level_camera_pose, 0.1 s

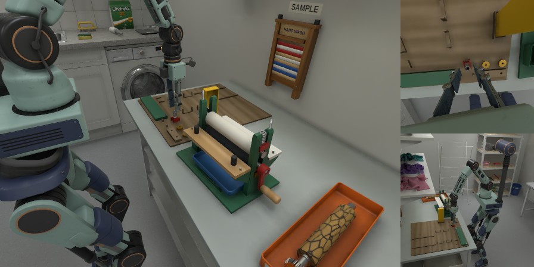R -103 424 847, 0 100 0, 62 0 -78, 38. Base. Camera 519, 1 56 83, 100 -1 0
R474606462500600500562500422038 B500500500

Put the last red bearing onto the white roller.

hold
